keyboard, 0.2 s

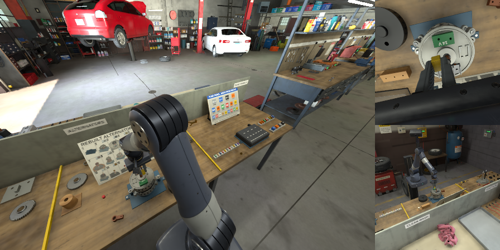R -240 617 369, 1 100 1, -81 1 -58, 15. Base. Camera 821, 0 63 78, 100 0 0

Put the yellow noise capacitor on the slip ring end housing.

> a40 f6 s16 e2 x15
